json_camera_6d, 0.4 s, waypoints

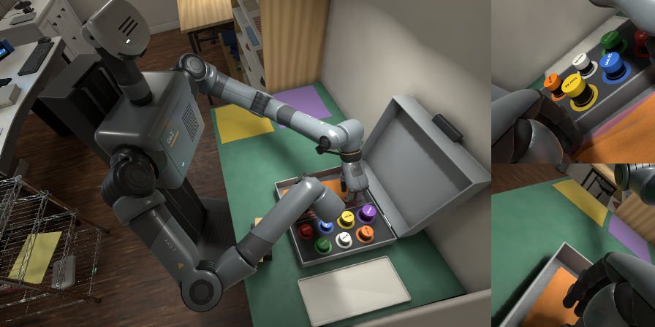R 189 143 836, 13 59 80, -22 -77 60, 19, tips 16 29 124, 25 64 125, 6 64 125, -13 40 67. L 347 103 841, 14 58 80, -24 -77 59, 18, tips 17 -29 124, 25 -64 124, 6 -64 125, -13 -40 67. Base. Camera 1599, -13 -58 -80
{"right": {"position": [0.189, 0.143, 0.836], "rotation": [-0.968, 0.249, -0.031, -0.217, -0.769, 0.602], "gripper": 0.019, "thumb": [0.016, 0.029, 0.124], "index": [0.025, 0.064, 0.125], "middle": [0.006, 0.064, 0.125], "ring": [-0.013, 0.040, 0.067]}, "left": {"position": [0.347, 0.103, 0.841], "rotation": [-0.962, 0.270, -0.032, -0.235, -0.770, 0.593], "gripper": 0.018, "thumb": [0.017, -0.029, 0.124], "index": [0.025, -0.064, 0.124], "middle": [0.006, -0.064, 0.125], "ring": [-0.013, -0.040, 0.067]}, "base": [0.000, 0.000, 0.000]}

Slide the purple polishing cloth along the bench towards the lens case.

{"right": {"position": [0.182, 0.112, 0.806], "rotation": [-0.968, 0.249, -0.031, -0.217, -0.768, 0.602], "gripper": 0.022, "thumb": [0.016, 0.028, 0.124], "index": [0.025, 0.065, 0.125], "middle": [0.006, 0.066, 0.125], "ring": [-0.013, 0.040, 0.066]}, "left": {"position": [0.339, 0.071, 0.810], "rotation": [-0.962, 0.270, -0.032, -0.236, -0.770, 0.594], "gripper": 0.022, "thumb": [0.017, -0.028, 0.124], "index": [0.025, -0.065, 0.124], "middle": [0.006, -0.066, 0.125], "ring": [-0.013, -0.040, 0.067]}, "base": [0.000, 0.000, 0.000]}
